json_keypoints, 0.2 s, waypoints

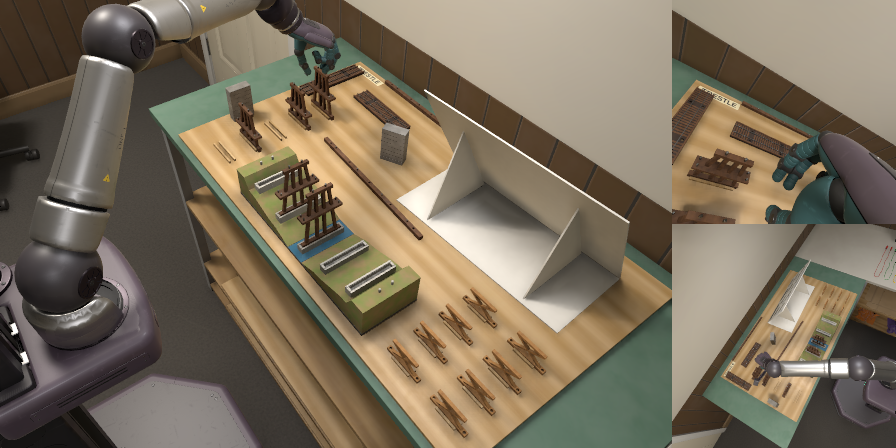R 703 286 177, 1 1 -100, 96 -27 0, 23, tips 15 28 124, 24 66 125, 6 65 125, -10 40 66, -21 39 60. Base. Camera 115 -631 861, 38 55 -74, 82 -58 0
{"arm": {"points": [701.9, 284.9, 297.2, 682.1, 291.5, 177.2, 723.2, 280.2, 177.3], "thumb": [15.0, 27.9, 124.3], "index": [23.9, 65.9, 125.2], "middle": [6.4, 65.3, 124.7], "ring": [-9.7, 39.8, 66.3], "little": [-21.4, 38.7, 59.7]}, "base": [0.0, 0.0, 0.000]}

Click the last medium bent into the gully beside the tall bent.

{"arm": {"points": [740.5, 327.3, 285.0, 719.6, 329.2, 164.9, 762.1, 327.3, 165.0], "thumb": [15.1, 27.0, 124.4], "index": [23.6, 65.7, 125.3], "middle": [6.2, 65.1, 124.8], "ring": [-9.8, 39.9, 66.4], "little": [-21.4, 38.9, 59.8]}}
